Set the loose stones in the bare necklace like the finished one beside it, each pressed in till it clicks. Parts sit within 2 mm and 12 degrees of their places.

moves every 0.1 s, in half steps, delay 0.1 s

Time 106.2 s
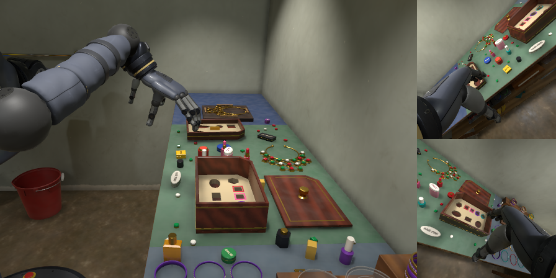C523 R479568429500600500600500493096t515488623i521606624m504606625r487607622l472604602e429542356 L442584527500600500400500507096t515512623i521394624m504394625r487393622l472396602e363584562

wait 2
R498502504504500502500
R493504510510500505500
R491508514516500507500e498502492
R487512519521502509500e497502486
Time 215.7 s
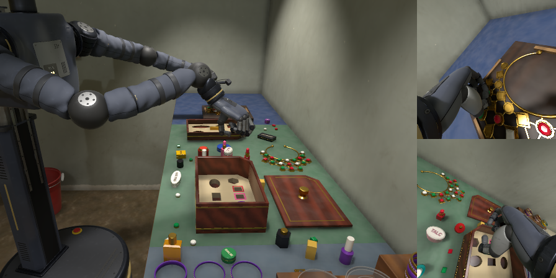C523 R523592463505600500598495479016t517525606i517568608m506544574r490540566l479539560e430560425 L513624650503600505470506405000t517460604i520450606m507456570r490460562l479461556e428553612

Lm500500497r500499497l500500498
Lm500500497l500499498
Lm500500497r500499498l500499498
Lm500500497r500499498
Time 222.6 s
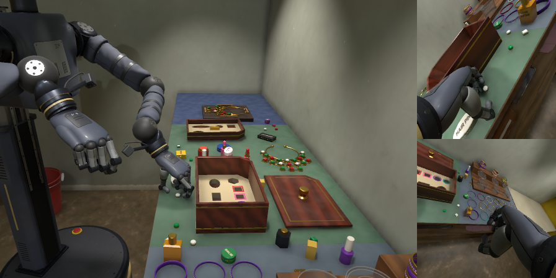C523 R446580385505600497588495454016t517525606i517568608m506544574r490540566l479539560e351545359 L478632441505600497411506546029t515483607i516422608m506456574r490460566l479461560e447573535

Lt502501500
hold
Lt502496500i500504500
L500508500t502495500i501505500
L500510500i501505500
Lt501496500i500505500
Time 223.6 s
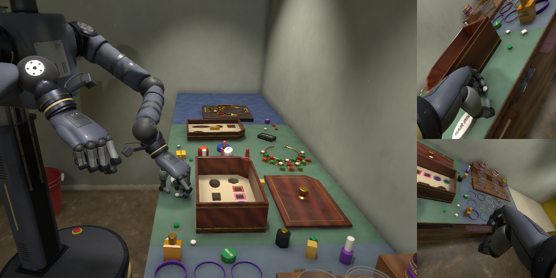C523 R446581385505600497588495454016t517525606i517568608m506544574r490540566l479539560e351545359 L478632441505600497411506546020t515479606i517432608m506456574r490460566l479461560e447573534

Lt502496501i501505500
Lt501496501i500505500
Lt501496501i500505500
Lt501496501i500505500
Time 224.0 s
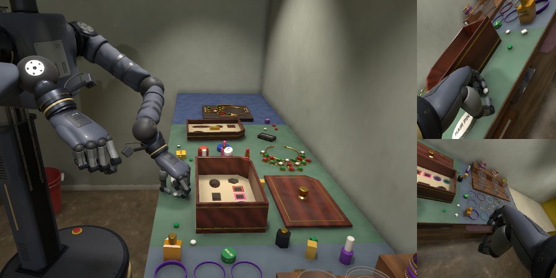C523 R446581385505600497588495454016t517525606i517568608m506544574r490540566l479539560e351545359 L477632441505600497411506546012t517475606i518439608m506456574r490460566l479461560e447573534

Lt501496501i501505500
Lt501496501i501505500
Lt501496501i501505500
Lt501500500i500501499
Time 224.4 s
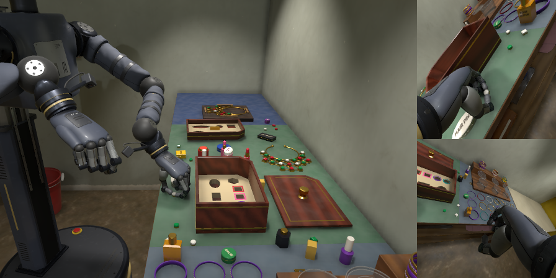C523 R446581385505600497588495454016t517525606i517568608m506544574r490540566l479539560e351545359 L478632441505600497411506546005t517470606i519444608m506456574r490460566l479461560e447573534

Lt500498499i500503498m500500498r500500499l500500499
Lt500497498i500504497m500500497r500500497l501500497
Lt500497499m500500497
Lt500497499i501505498m500500497r500500497l501499497
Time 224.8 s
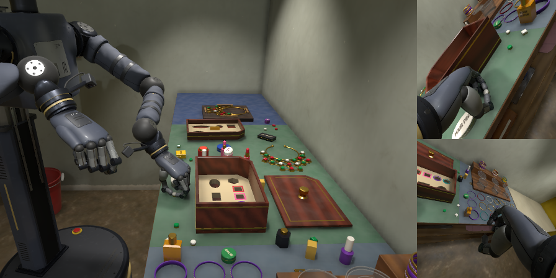C523 R446581385505600497588495454016t517525606i517568608m506544574r490540566l479539560e351545359 L478632441505600497411506546004t518468606i518443608m507456572r490460564l479461558e447573534

L502498502m500500497r500500497l501500497
L502490502
L502480502m500500497r500500497l500500498
L500472502t500499499m500500497l500500498
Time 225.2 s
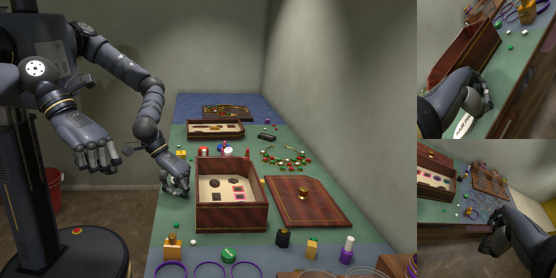C523 R446581384504600497588495454016t517525606i517568608m506544574r490540566l479539560e351545359 L478631441505600497411506546003t518468606i519443608m507456569r490460561l479461555e447573535

L500464502t500500499i501504498m500500497r500499498l500499498
L502460502l500499500e514478503
L502456504500498502500m500500501r499498500
L502452508r499499501l500500501
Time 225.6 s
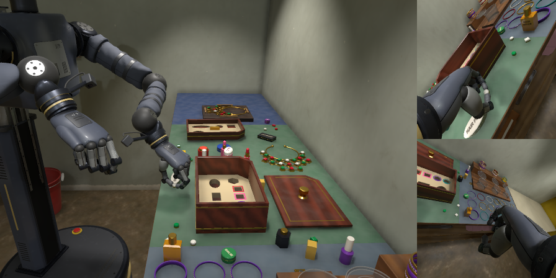C523 R446581385505600497588495454016t517525606i517568608m506544574r490540566l479539560e351545359 L478624442505600497411506546004t518468606i519443608m507456566r490459558l479460553e449570536

L501446516500496500500
L505442522500494500500
L506442532500492500500
L510444543502490500500e516472531
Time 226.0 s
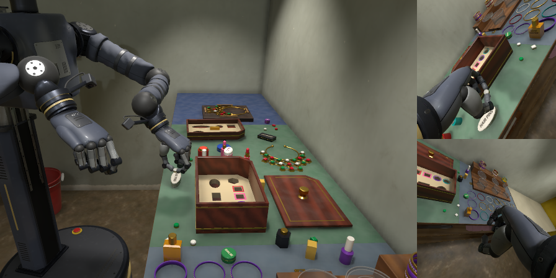C523 R446581385505600497588495454016t517525606i517568608m506544574r490540566l479539560e351545359 L479612446505600497410506543004t518469606i519443608m507456567r490459559l478460554e452566539

L511446555502488500500e516472539
L512448565500484500500e513478547
L514454575500482500500e511480555
L517458581500480500500
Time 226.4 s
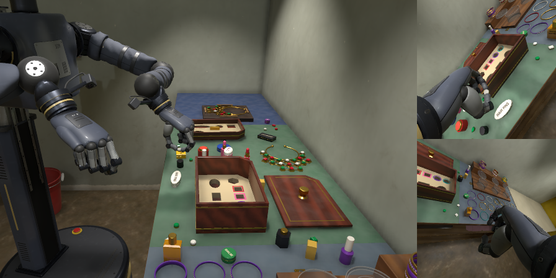C523 R446581384504600497588495454016t517525606i517568608m506544574r490540566l479539560e351545359 L481601458505600498406506533004t518469606i519443608m507456567r490459559l478460554e455561547

L519460589500478502500i500504498
L520464597502476502500t499498499i500505497m500500499
L522466605502476500500m500499498r500499499l500499499
L522470609500474500500t500497498i501506497r500499498l500499498e489482580
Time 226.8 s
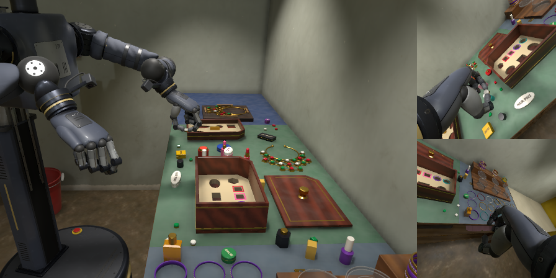C523 R446581384505600497588495454016t517525606i517568608m506544574r490540566l479539560e351545359 L485592478505600499402505517004t517468606i518444608m507456567r490459559l478460554e455557561

L523474616500472500500m500499498e485478583
L525476620502470500500i501505497m500500498r500499498
L525480622502470502500t500499499i501504498
L525482620500470500500m500501500
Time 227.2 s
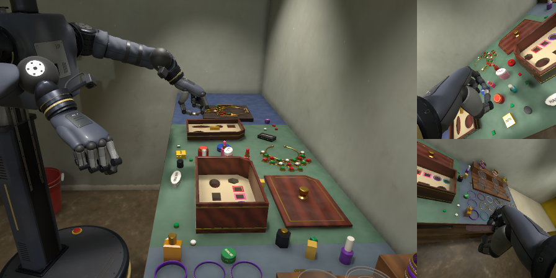C523 R446581385505600497588495454016t517525606i517568608m506544574r490540566l479539560e351545359 L490587502506600500400506496004t518468606i518443608m507455564r490457557l478459552e452554579

L523484622500472500500t499500499m500500501r500501501l501500501e463478578
L523486622502472500500m500500502r500501502l501501502e459478578
L525488622502470500500m500500503r500501502e458478570
L525492622500470500500i500503498r500501502l500501502e454480565
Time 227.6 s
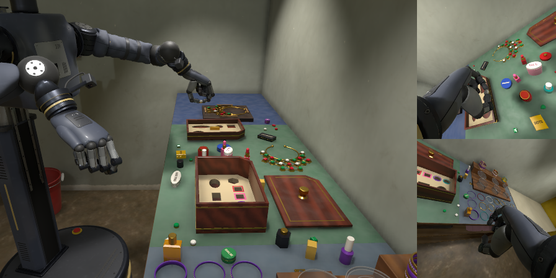C523 R446581385505600497588495454016t517525606i517568608m506544574r490540566l479539560e351545359 L495584528505600501403505475004t517469606i519444608m507455565r490458558l479459553e444550596

L527494622500470500500e452480561
L525496622500470500500e455480551
L525498624502470500500
L525500624502470500500
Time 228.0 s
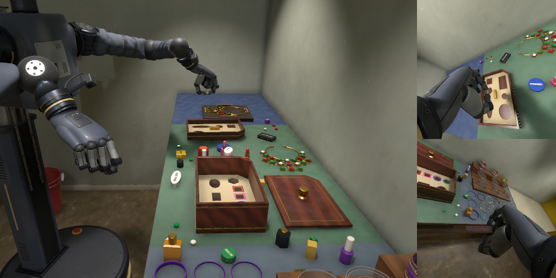C523 R446581385505600497588495454016t517525606i517568608m506544574r490540566l479539560e351545359 L501582555505600502411505454004t517469606i519444608m507456567r490459560l478460555e434546609

L525502622500470500500
L525504622500470500500
L525508622500470500500
L525512622500472500500
